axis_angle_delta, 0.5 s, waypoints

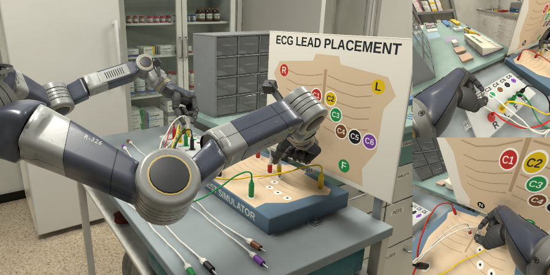R 690 -199 91, -10 56 -82, 98 18 0, 5, tips 15 32 124, 16 61 125, 6 44 74, -10 41 65, -21 40 58. L 653 208 92, -15 -56 -82, -97 26 0, 5, tips 15 -32 124, 16 -61 125, 6 -43 74, -10 -41 66, -21 -39 59. Base. Camera 108 -844 422, 48 82 -31, 86 -51 -1

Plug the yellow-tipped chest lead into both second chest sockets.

right position: 0.0 0.2 0.0; gripper: 0.0; thumb: 0.0 0.6 0.0; index: 0.0 -0.6 0.0; middle: 0.0 0.0 0.0; ring: 0.0 0.0 0.0; little: 0.0 -0.1 0.1
left position: -0.1 0.2 0.1; gripper: 0.0; thumb: 0.0 -0.5 0.0; index: 0.0 0.4 0.0; middle: 0.0 0.0 -0.1; ring: 0.0 0.0 0.0; little: 0.0 0.0 0.0
base: 0.0 0.0 0.0
